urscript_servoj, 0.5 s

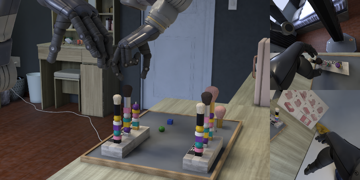R joints 0 28 12 119 2 -111 -12, 460 -245 1098, 0 0 -100, 100 0 0, 96, tips 15 -12 123, 21 106 124, 4 106 125, -13 107 122, -28 104 102. L joints 28 73 -87 72 109 -95 -102, 426 89 1010, 0 0 -100, 84 55 0, 45, tips 15 -17 124, 23 -77 125, 7 -77 125, -10 -41 66, -21 -39 59. Torso joints 698. Base. Camera 822 -856 1198, -37 90 -22, 92 38 1
servoj([-0.0025, 0.4944, 0.2173, 2.0839, 0.0318, -1.9347, -0.2024]) # right
rq_move(0) # right
set_thumb([0.015, -0.012, 0.123]) # right
set_index([0.021, 0.106, 0.124]) # right
set_middle([0.004, 0.106, 0.125]) # right
set_ring([-0.013, 0.107, 0.122]) # right
set_little([-0.028, 0.104, 0.102]) # right
servoj([0.4864, 1.2660, -1.5219, 1.2561, 1.8939, -1.6638, -1.7812]) # left
rq_move(134) # left
set_thumb([0.015, -0.017, 0.124]) # left
set_index([0.023, -0.077, 0.125]) # left
set_middle([0.007, -0.077, 0.125]) # left
set_ring([-0.010, -0.041, 0.066]) # left
set_little([-0.021, -0.039, 0.059]) # left
set_torso([0.698])
set_base([0.000, 0.000, 0.0000])

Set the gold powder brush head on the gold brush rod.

servoj([-0.0030, 0.4908, 0.2177, 2.0840, 0.0324, -1.9312, -0.2023]) # right
servoj([0.6405, 1.2643, -1.4988, 1.2165, 1.9046, -1.5743, -1.6467]) # left
set_thumb([0.015, -0.016, 0.124]) # left
set_little([-0.021, -0.039, 0.060]) # left
set_base([0.000, 0.000, -0.0001])
